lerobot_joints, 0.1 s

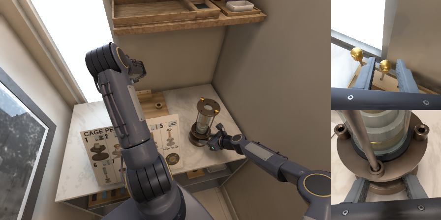R joints -18 91 24 64 3 22 -82, 454 287 767, -8 71 -70, 99 11 0, 50. L joints 74 32 18 82 -92 30 -87, 288 802 942, 5 72 -69, 100 -7 0, 33. Torso joints 532. Base. Head 54 50. Camera 17 64 1541, 38 52 -77, 81 -59 0
{"right_j1.pos": -18.0, "right_j2.pos": 90.6, "right_j3.pos": 24.3, "right_j4.pos": 64.5, "right_j5.pos": 3.5, "right_j6.pos": 21.9, "right_j7.pos": -81.8, "right_grip.pos": 46, "left_j1.pos": 74.1, "left_j2.pos": 32.1, "left_j3.pos": 18.2, "left_j4.pos": 82.2, "left_j5.pos": -91.7, "left_j6.pos": 29.6, "left_j7.pos": -86.7, "left_grip.pos": 30, "t1.pos": 531.7, "forward.pos": 0.0, "left.pos": 0.0, "turn_left.pos": 0.0, "pan.pos": 53.9, "tilt.pos": 50.0}

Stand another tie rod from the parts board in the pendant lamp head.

{"right_j1.pos": -18.4, "right_j2.pos": 91.2, "right_j3.pos": 23.7, "right_j4.pos": 64.0, "right_j5.pos": 3.3, "right_j6.pos": 21.9, "right_j7.pos": -81.6, "right_grip.pos": 46, "left_j1.pos": 74.1, "left_j2.pos": 32.2, "left_j3.pos": 18.2, "left_j4.pos": 82.1, "left_j5.pos": -91.4, "left_j6.pos": 29.7, "left_j7.pos": -87.1, "left_grip.pos": 27, "t1.pos": 531.1, "forward.pos": 0.0, "left.pos": 0.1, "turn_left.pos": 0.0, "pan.pos": 53.7, "tilt.pos": 50.0}
